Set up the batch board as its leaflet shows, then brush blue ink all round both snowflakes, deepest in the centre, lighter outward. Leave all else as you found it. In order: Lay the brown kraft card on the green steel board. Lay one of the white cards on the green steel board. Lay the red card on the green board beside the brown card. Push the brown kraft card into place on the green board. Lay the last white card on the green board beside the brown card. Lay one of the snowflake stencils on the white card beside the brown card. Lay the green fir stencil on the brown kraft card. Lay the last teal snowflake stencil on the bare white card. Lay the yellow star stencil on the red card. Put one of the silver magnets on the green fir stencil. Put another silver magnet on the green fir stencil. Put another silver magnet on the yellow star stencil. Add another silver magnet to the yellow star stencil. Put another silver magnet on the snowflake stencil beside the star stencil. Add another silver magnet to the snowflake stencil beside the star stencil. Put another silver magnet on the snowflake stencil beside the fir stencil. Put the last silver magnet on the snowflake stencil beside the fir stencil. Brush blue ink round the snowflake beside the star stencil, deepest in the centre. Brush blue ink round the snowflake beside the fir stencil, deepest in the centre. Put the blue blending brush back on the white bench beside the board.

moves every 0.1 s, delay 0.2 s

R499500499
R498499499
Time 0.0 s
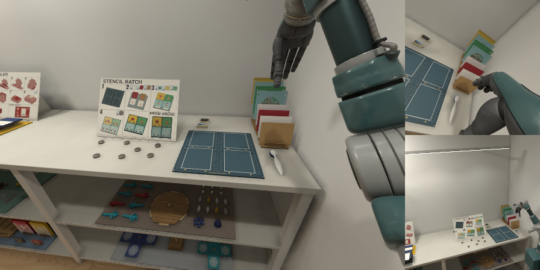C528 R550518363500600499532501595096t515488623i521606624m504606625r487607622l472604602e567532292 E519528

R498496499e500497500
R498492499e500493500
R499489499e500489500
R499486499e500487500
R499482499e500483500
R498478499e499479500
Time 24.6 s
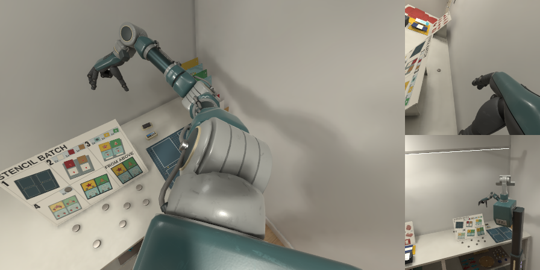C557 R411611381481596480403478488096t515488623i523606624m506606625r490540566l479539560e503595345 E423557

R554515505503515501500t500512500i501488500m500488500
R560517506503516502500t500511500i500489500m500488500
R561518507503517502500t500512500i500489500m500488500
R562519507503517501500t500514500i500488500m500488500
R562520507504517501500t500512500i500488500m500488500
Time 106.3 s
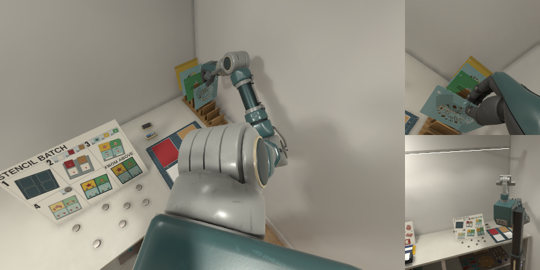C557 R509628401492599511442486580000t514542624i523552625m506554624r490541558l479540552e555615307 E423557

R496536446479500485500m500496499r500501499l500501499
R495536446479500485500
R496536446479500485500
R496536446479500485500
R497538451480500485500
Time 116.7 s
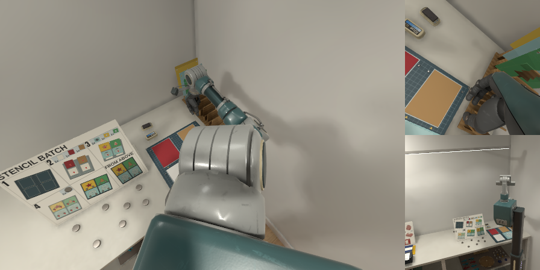C557 R495659392524591466451541576020t514530624i523565625m506564626r490540566l478539559e542612323 E423557

R506462549523498516500
R505464549523499516500
R504468549523499516500
R502474546522498516500
R500481542520498515500
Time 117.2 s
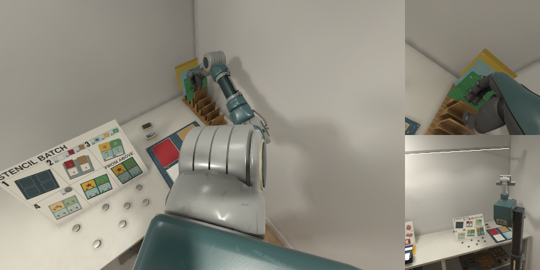C557 R497640419497600505443494582020t514530624i523565625m506564626r490540566l478539559e543611323 E423557

R499488533516499512500
R498493524512500508500
R498496512507500505500
hold
hold
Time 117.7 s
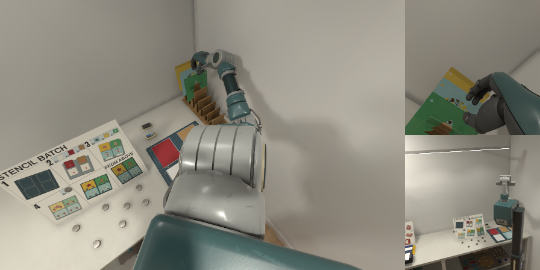C557 R497633438477592532446460574020t514530624i523565625m506564626r490540566l478539559e538611326 E423557

hold
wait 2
R499500498
hold
R499499498
hold
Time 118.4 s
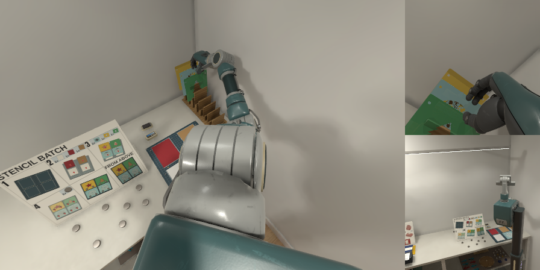C557 R496633438475591533447459574020t514530624i523565625m506564626r490540566l478539559e537612326 E423557

hold
R499507499
R498515500
R498519500
R499516500
R500515498
R501513497
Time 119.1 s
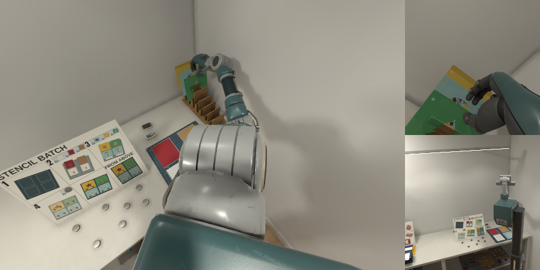C557 R496637439476591533447459574020t514530624i523565625m506564626r490540566l478539559e536612326 E423557

R501508497
hold
hold
hold
hold
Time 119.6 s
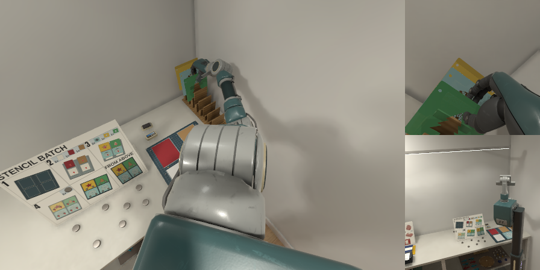C557 R496643439475591533447459574020t514530624i523565625m506564626r490540566l478539559e535614325 E423557

hold
R500498499
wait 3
Rt501506500i500495500m500494500
hold
Ri500495500m500494500
Rt500505500i500494500m500494500
Rt500504500i500495500m500494500
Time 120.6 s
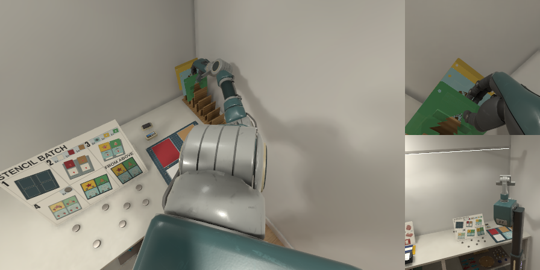C557 R496643439475591533447459574012t515534624i523561626m506560626r490540566l478539559e535613325 E423557

Rt500504500i500494500m500494500
Rt500505500i500494500
Rt500501499i500499499m500498499
Rt500506498i499498498m500497498r500500499
Rt501510496i499496497m500496497r500500497l501500497
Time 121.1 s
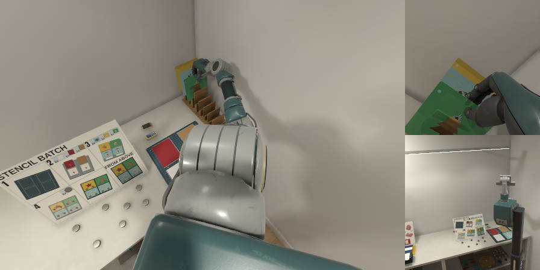C557 R496643439475591533447459574000t515538625i524554626m506553626r490540566l478539559e535613325 E423557

Rt501512496i499496498m499495497
Rr500500497
R501494497i499496499r500500497l501500498
R502485495l501500498
R506477490r500500497l500500498
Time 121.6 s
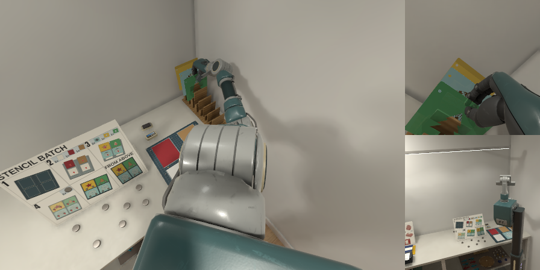C557 R496643439475591533447459574000t515540624i523553625m506552625r490540563l479539557e535613325 E423557

R511474484m500494497r500500497l500500498
R514473480
R513470480r500501498l500501498
R510465484
R507459489
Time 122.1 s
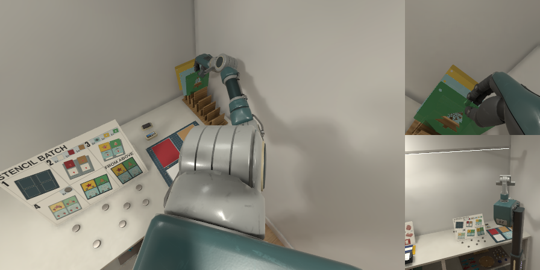C557 R500633433476591533447459574000t515540624i523552625m506551625r491540559l479539553e541614322 E423557

R503462483499500499500m500496498r499501499l500501499
R500474468497500497500e510501492
R499489452494500496500
R498500441492500495500r500501499l500501499
R495511437489499492500
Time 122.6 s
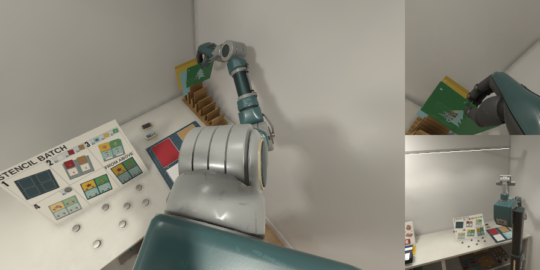C557 R503616424477592532446461574000t515540624i523552625m506551625r490541557l478541552e547613318 E423557

R490521439485499489500
R486531449481500487500
R481540461478500484500
R478547472476500483500
R476549480476500482500
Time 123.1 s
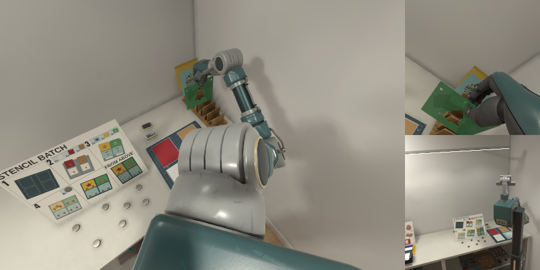C557 R500622395491599512442485580000t515540624i523552625m506551625r490542556l478542551e553616308 E423557

R476550483476500483500
R477549484477499483500
R480549485478500483500
R484549488479500484500
R489545493482500487500
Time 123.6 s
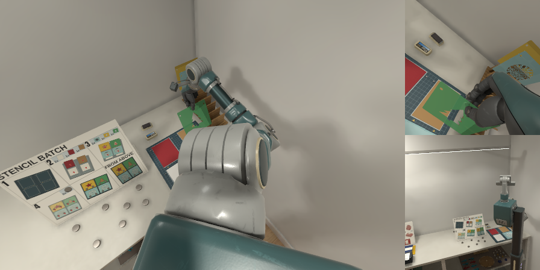C557 R491646383520594471445535576000t515540624i523552625m506551625r490542556l478542551e548612319 E423557

R494537497487500490500
R498524499493500494500
R500511498497500498500
hold
hold
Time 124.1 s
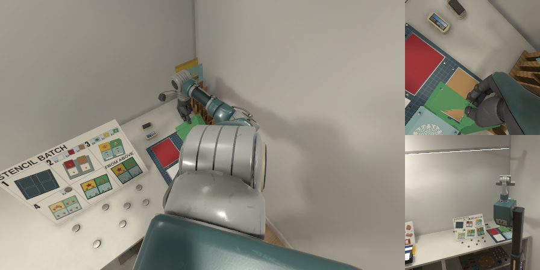C557 R487666378539575447456566561000t515540624i523552625m506551625r490542556l478542551e535610329 E423557

hold
R501501500499499502500
R501503500498499504500
R501505500497498505500
R500506500497498505500
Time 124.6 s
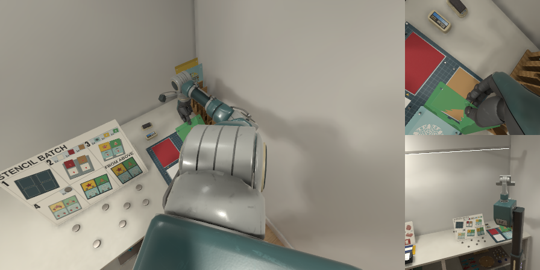C557 R487667379539575447455566560000t515540624i523552625m506551625r490542556l478542551e534611329 E423557

R498509502
R497512504499500501500
R495513506
R494512508
R494512508
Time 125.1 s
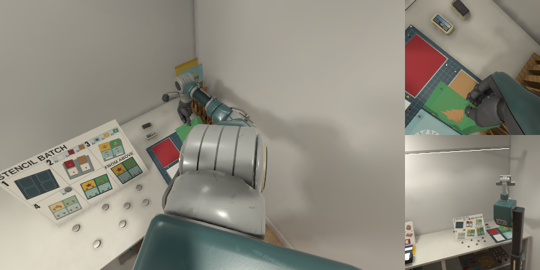C557 R486671380535575444450565556000t515540624i523552625m506551625r490542556l478542551e532611329 E423557

R495513508t501511496m500497499r500501500
R495514507
R495514506
R495514505
R496515505
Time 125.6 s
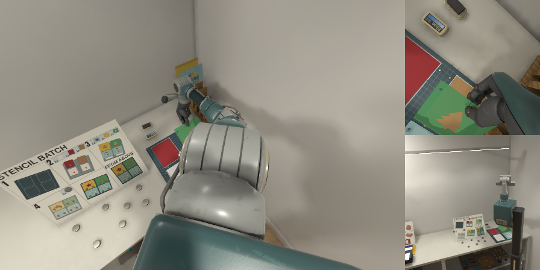C557 R483679384535575444450566556000t515541624i523553625m507552625r490543556l478542551e525611332 E423557

R497515505
R497514504
R498509501
hold
Rt500510496i498493497
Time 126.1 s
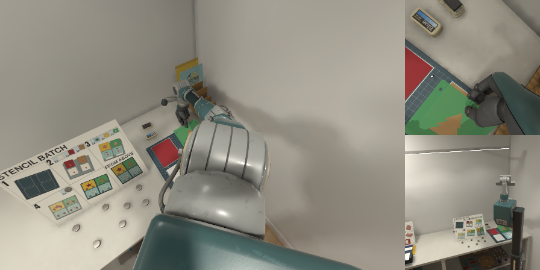C557 R481686387535575444450566556000t516541624i524554626m507552626r490543556l478542551e517610334 E423557

hold
R501499499500500501500
hold
hold
Ri499493498m499495498
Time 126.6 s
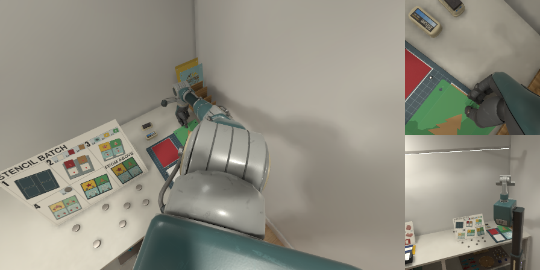C557 R480687387535575444450566556000t516541623i523554625m507552626r490543556l478542551e516610334 E423557

hold
hold
R501500498
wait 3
Rt500507498i499494498m500497498
Rt500502499i500498499m500499499
Rt500499500i500501500m500501500
Rt500499500i500501500m500501500
Rt500498500i499502500m500502500
Rt500498500i500502500m500502500
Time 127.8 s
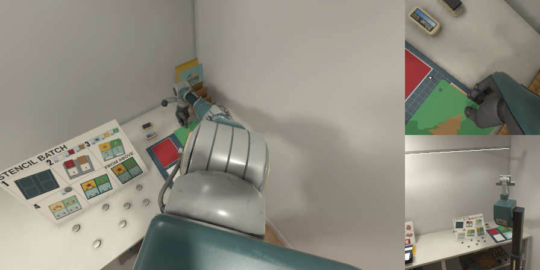C557 R480688387535575444450566556000t516539624i524556626m507553626r490543556l478542551e516610334 E423557

Rt500494500i500505500m500506500r500499501l500499501
Rt500494501m500507500r500498504
Rt500496501i500502500l501498505
Rt500499500r500499507l501499503
Rl501499506
Rr500500504
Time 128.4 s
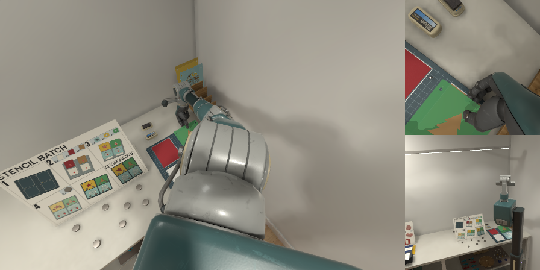C557 R480688387535575444450566556014t515532625i524561626m507561626r490541560l478540554e516610334 E423557

Rm500499499r500500502l500499504
Rr500500502
hold
hold
R482484524510500507500
R466472546518500513500
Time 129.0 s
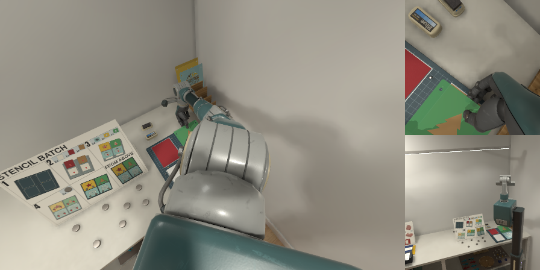C557 R480688387535575444450566556013t516533624i524561626m507560625r490540566l478539560e516610334 E423557

R470473541515500511500
R488490515
hold
hold
hold
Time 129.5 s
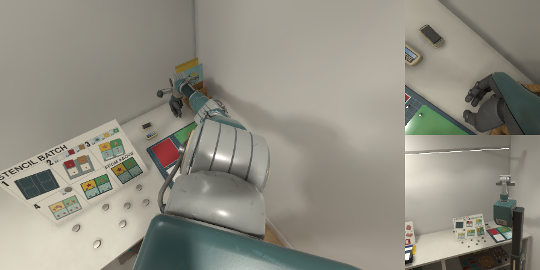C557 R470680402525587457443549566013t516533624i524561626m507560625r490541566l478539560e512607337 E423557

R501499498
R501497498501500500500t499497500i500503499m500504500
R503485499502500501500
R506470501504500502500i500503500
R515456507509501506500
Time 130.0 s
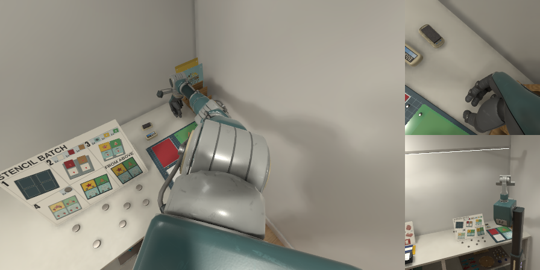C557 R470680401525587458443548566016t515531624i524562625m507562625r490541566l478539560e513607337 E423557

R524449512514501510500
R530444517517501512500e544502487
R531444521519502513500e536502486
R528447528521502514500
R524451535522502515500
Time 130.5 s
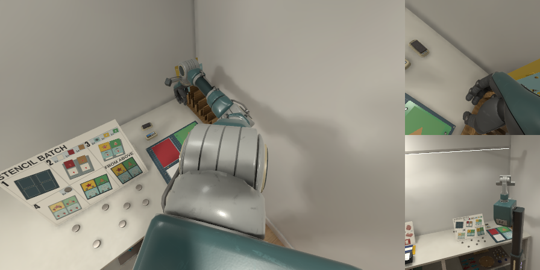C557 R479657408512597477439525575019t515530624i524564626m507564625r490541566l478539560e531608333 E423557

R519458543522502515500
R515464549521503514500
R510471551520503513500
R507476549519502512500
R505482540516502510500
